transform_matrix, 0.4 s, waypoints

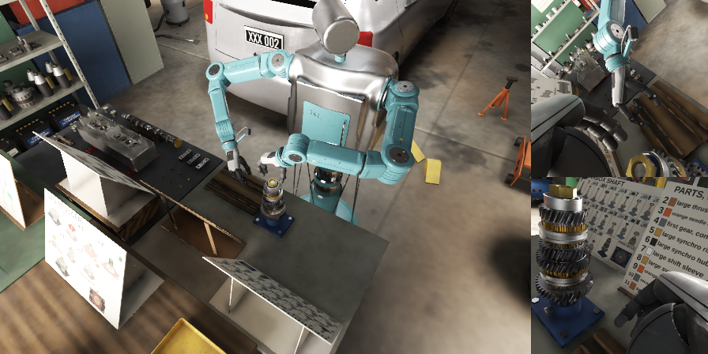R 402 -200 132, -17 47 -86, 94 34 0, 28, tips 15 17 125, 15 76 126, 6 43 74. L 451 -35 282, 0 0 -100, 2 100 0, 57, tips 15 -11 124, 24 -83 126, 6 -83 125. Base. Camera 1075 396 1105, -54 -40 -74, -56 83 -4
right matrix: -0.293 0.941 -0.171 0.402 0.814 0.339 0.472 -0.200 0.502 -0.001 -0.865 0.132; gripper: 0.028; thumb: 0.015 0.017 0.125; index: 0.015 0.076 0.126; middle: 0.006 0.043 0.074
left matrix: -1.000 0.021 0.001 0.451 0.021 1.000 -0.002 -0.035 -0.001 -0.002 -1.000 0.282; gripper: 0.057; thumb: 0.015 -0.011 0.124; index: 0.024 -0.083 0.126; middle: 0.006 -0.083 0.125
base: 0.000 0.000 0.000

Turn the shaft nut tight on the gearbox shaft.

right matrix: -0.292 0.941 -0.171 0.402 0.814 0.339 0.472 -0.200 0.502 -0.001 -0.865 0.132
left matrix: -0.963 -0.269 0.004 0.438 -0.269 0.963 0.000 -0.004 -0.003 -0.001 -1.000 0.304; gripper: 0.060; thumb: 0.015 -0.009 0.124; index: 0.024 -0.085 0.125; middle: 0.006 -0.084 0.125
